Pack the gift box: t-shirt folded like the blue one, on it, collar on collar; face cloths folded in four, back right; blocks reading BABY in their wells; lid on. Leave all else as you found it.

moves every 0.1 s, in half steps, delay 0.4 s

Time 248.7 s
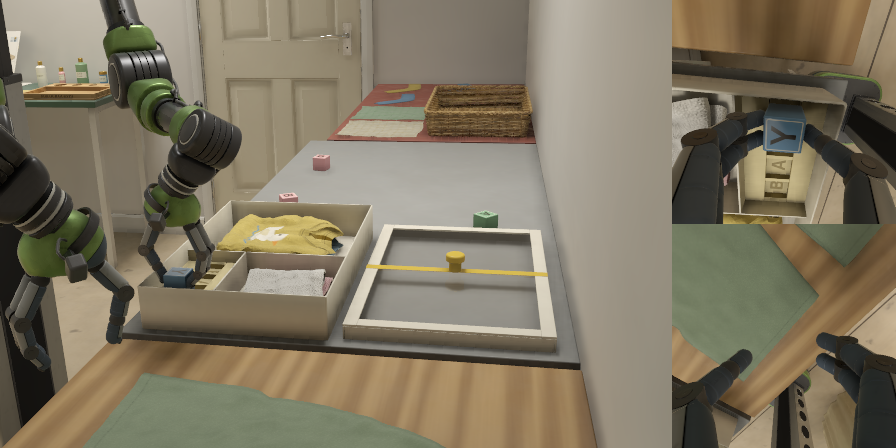C519 R422602446500600500417500445065t500459645i512540647m488540647e371559515 L431622543500600500402500520033t500525645i512475646m488475646e406552614

hold
L499500503500498500500
L499498503
hold
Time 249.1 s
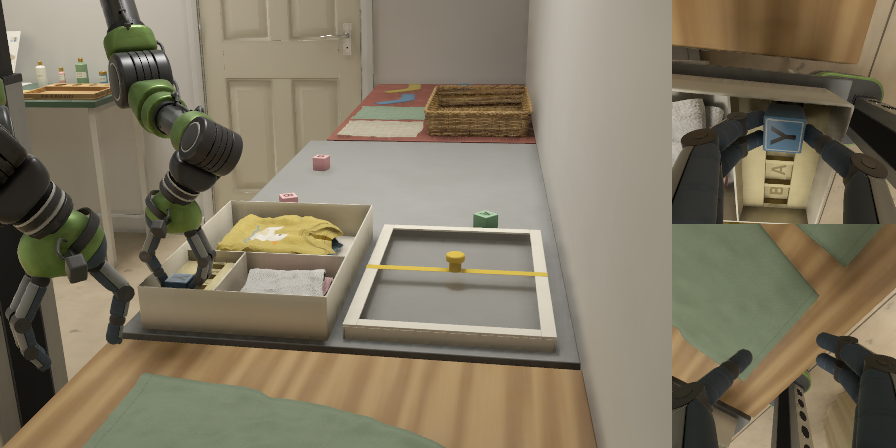C519 R422602446500600500417500445065t500459645i512540647m488540647e371559515 L431624543500600500402500520033t500525645i512475646m488475646e406552614

hold
L499502503
L499506503
L498508501
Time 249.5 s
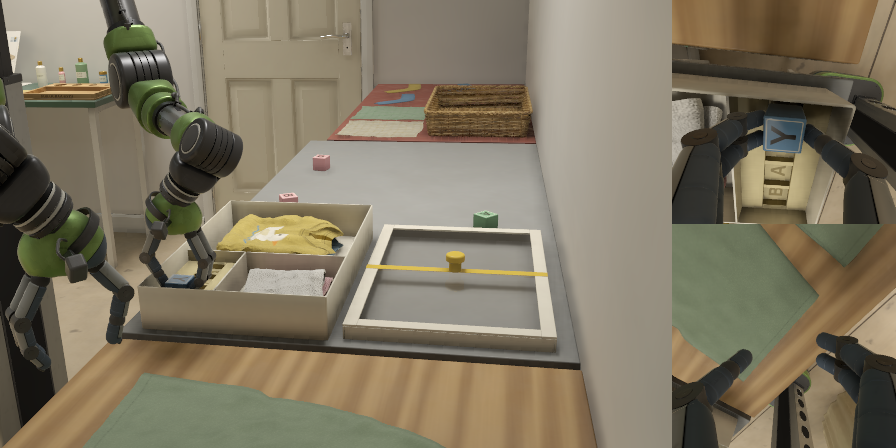C519 R422602446500600500417500445065t500459645i512540647m488540647e371559515 L431625543500600500402500519033t500525645i512475646m488475646e406552614

L499512503
L499514503
L499514503
hold
L499502503
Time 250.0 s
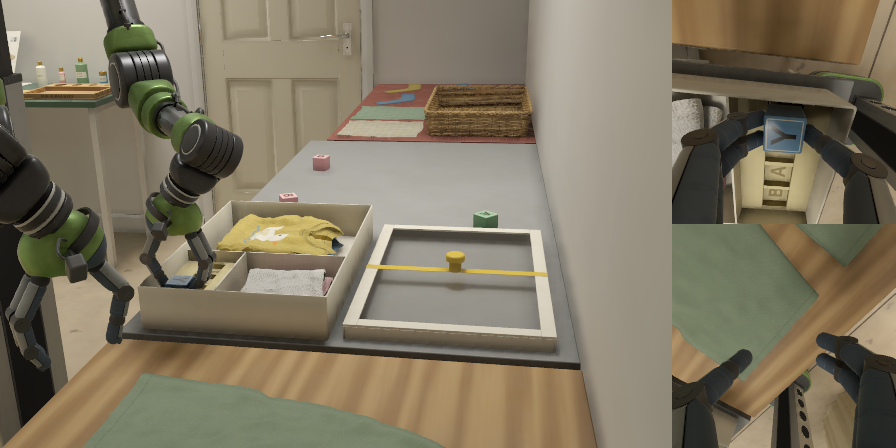C519 R421602446500600500417500445065t500459645i512540647m488540647e371559515 L431625543500600500402500519033t500525645i512475646m488475646e406552614

L497500503
hold
Lt500489497m500511497
hold
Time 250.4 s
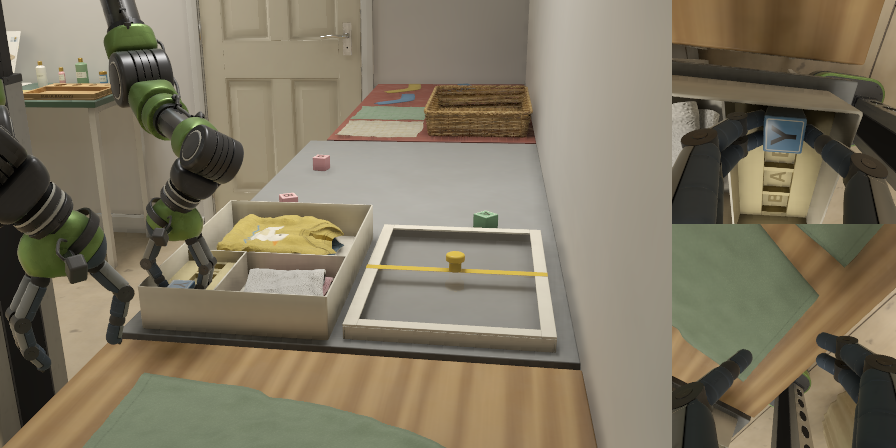C519 R422602446500600500417500445065t500459645i512540647m488540647e371559515 L431627543500600500402500519033t500525645i512475646m488475646e406552613

hold
hold
hold
hold
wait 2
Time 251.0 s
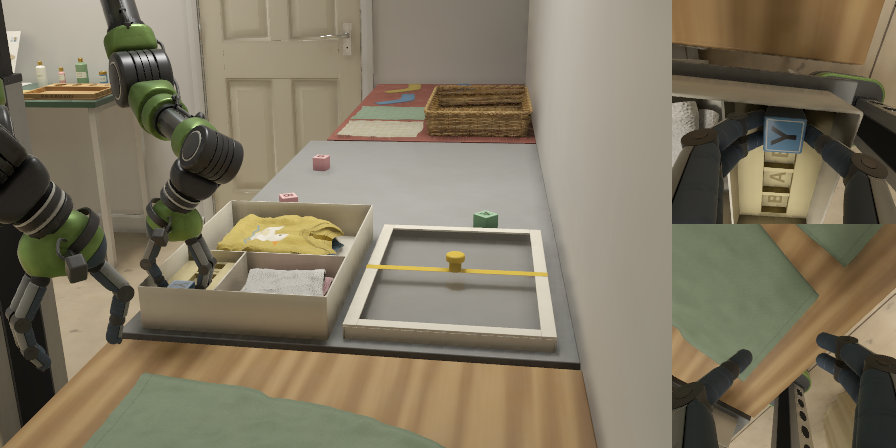C519 R422602446500600500417500445065t500459645i512540647m488540647e371559515 L431628543500600500402500519033t500525645i512475646m488475646e406552613

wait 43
Lt500492498i500507498m500508497
Lt500498500i500502500m500502500
Lt500501500i500499500m500499500
Lt500502500i500498500m500498500
Lt500503500i500497500m500497500
Lt500502500
hold
Lt500501500i500499500
Lt500504500i500496500m500496500
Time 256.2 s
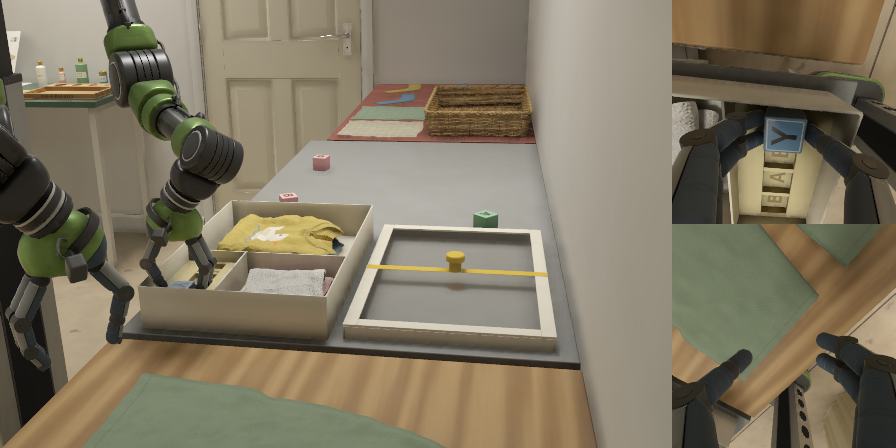C519 R422602446500600500417500445065t500459645i512540647m488540647e371559515 L431628543500600500402500519037t500528645i512473646m488473646e406552613

hold
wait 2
L499496503t500502500i500499500m500498500
L499486503i500499500
L499474503t500502500i500498500m500498500
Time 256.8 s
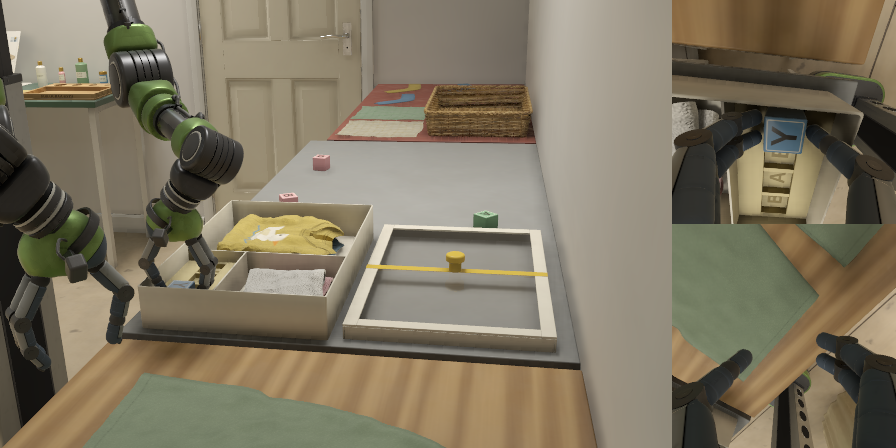C519 R422602446500600500417500445065t500459645i512540647m488540647e371559515 L431628543500600500402500519045t500532645i512469646m488469646e406552613

L499466503
L499464503
L499474503
L499484503
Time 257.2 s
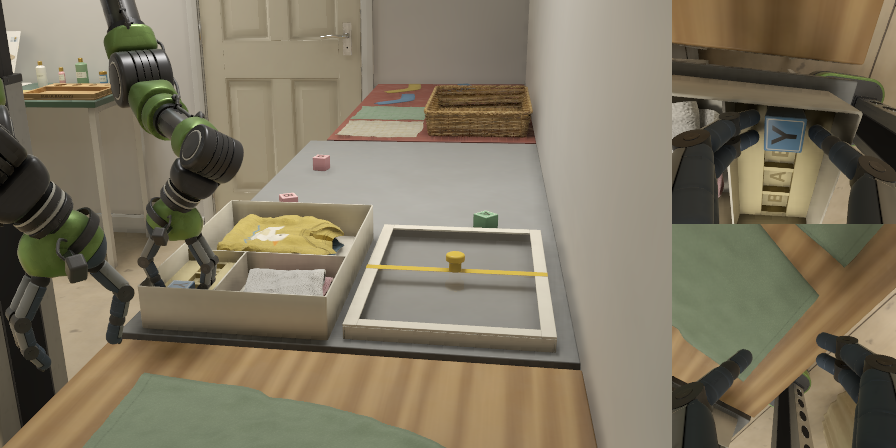C519 R422602446500600500417500445065t500459645i512540647m488540647e371559515 L431627543500600500402500519049t500534645i512468646m488467646e406552613

hold
hold
hold
L500494509486504493500
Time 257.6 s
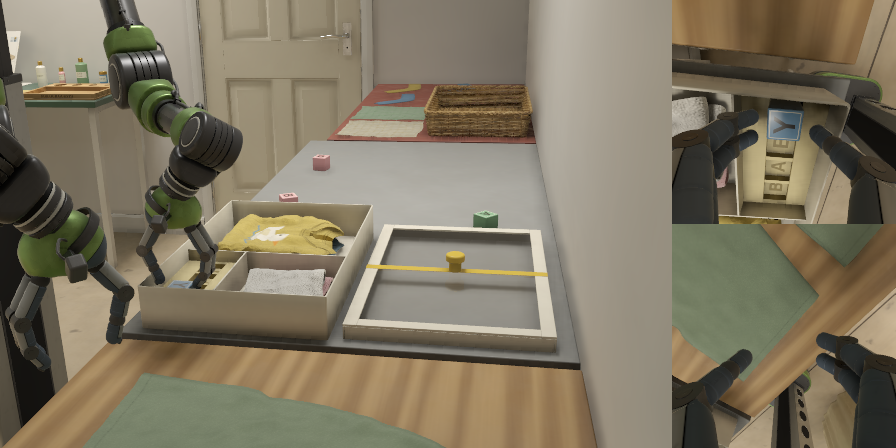C519 R422602446500600500417500445065t500459645i512540647m488540647e371559515 L431622543500600500402500519051t500535645i512466646m488466646e406553614

L502488514472508486500t500501500i500499500m500499500
L505480526462512480500
L509470533459516477500t500501500
L511466539462520475500i500499500m500499500
L514464540466524474500t500501500
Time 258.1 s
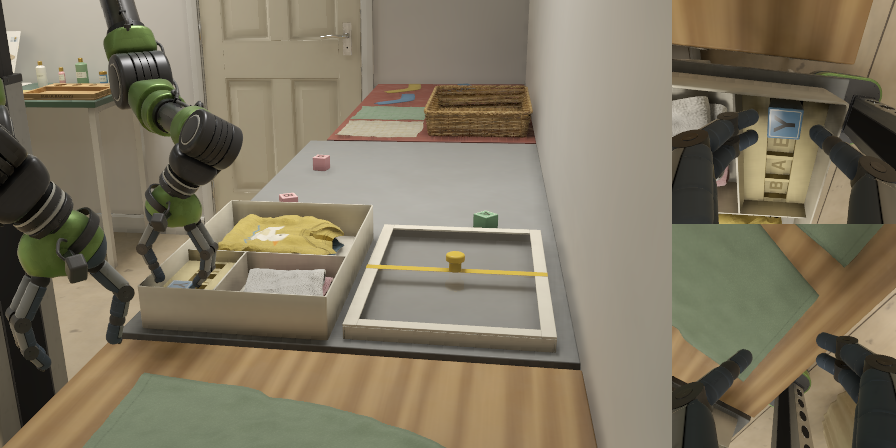C519 R422602446500600500417500445065t500459645i512540647m488540647e371559515 L431622543500600499402500519051t500535645i512466646m488466646e405553615

L515466542473526475500i500499500
L515470544478526475500
L514478544479526472500
L513484547480528470500t500501500i500499500m500499500
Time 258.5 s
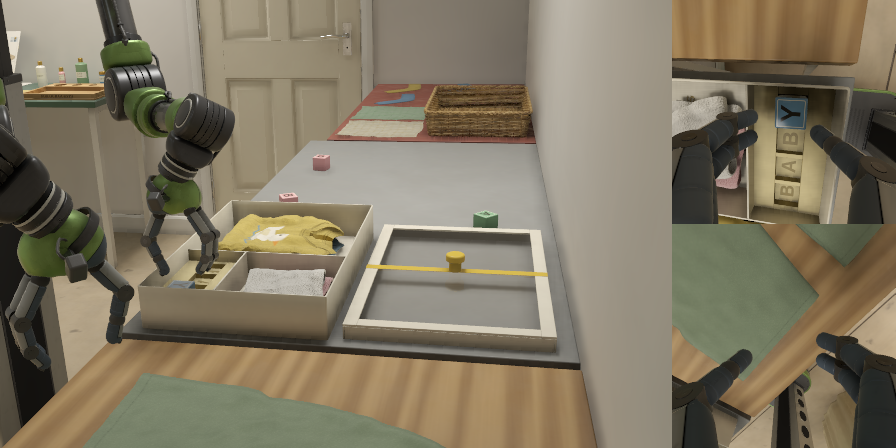C519 R421601447500600500417500445065t500459645i512540647m488540647e371559515 L432618547510597478404516525053t500536645i512466646m488466646e399561629

L512486550485530467500
L511486554491532467500
L512488556499532468500
L515488557503534468500
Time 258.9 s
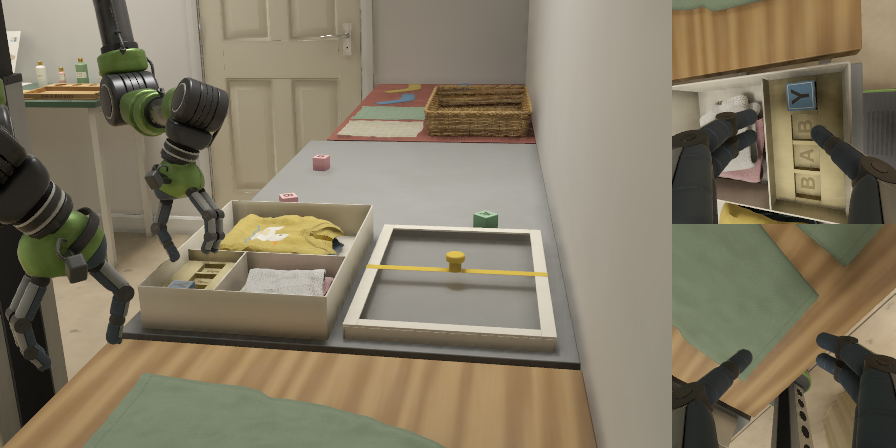C519 R422602446500600500417500445065t500459645i512540647m488540647e371559515 L435613553519591463412532535054t500536645i512465646m488465646e393566639

L516490559510534469500
L516490559513536470500m500499500
L514490560515536471500
R503498507i500499500m500499500 L513492558518536472500
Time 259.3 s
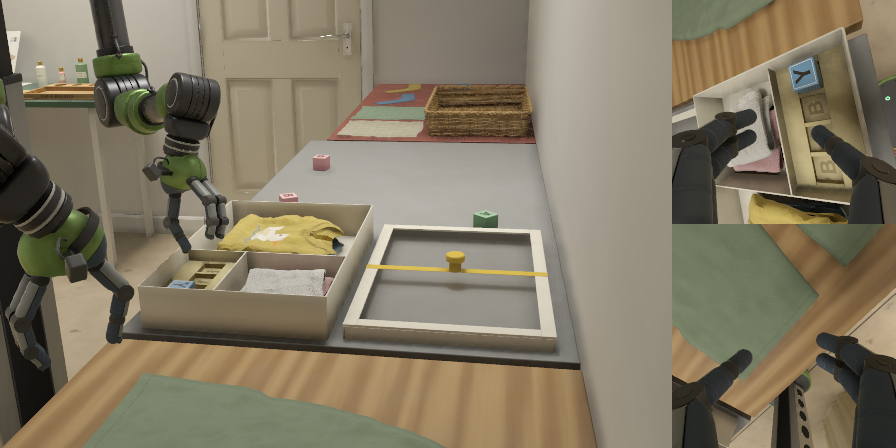C519 R422601447500600500417500445065t500459645i512540647m488540647e371559515 L437611559526585454424547544055t500537645i512465646m488465646e387568649

R527500525 L512492556520536471500
R557502549t500501500 L511494554520536471500
R581504567500498500500 L510494550521536473500
R592504577 L509496549522538475500
